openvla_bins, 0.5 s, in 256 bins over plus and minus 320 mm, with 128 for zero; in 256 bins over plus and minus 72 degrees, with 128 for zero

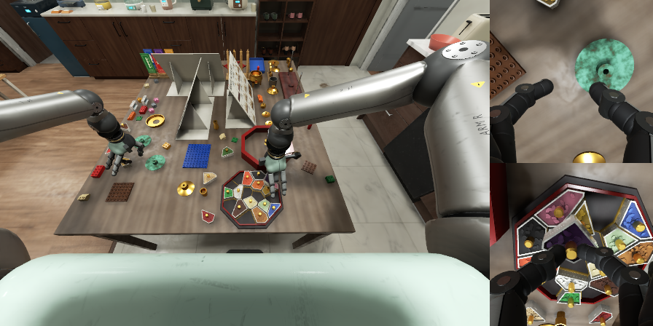R 107 52 674, 1 58 81, 25 79 -56, 8, tips 0 -14 144, 23 86 141, 0 12 146, -23 87 141. L -507 -26 750, -13 48 86, 63 -63 45, 35, tips 0 27 145, 23 -103 129, 0 -26 147, -23 -102 129. Base. Head 0 56. Camera 719, 0 -56 -83

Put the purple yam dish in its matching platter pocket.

94 126 130 128 82 59 0 128 128 128 128 126 129 128 128 128 128 128 128 86 121 142 130 119 120 72 128 128 128 128 128 128 128 128 128 128 128 128 128 128 128 128 128
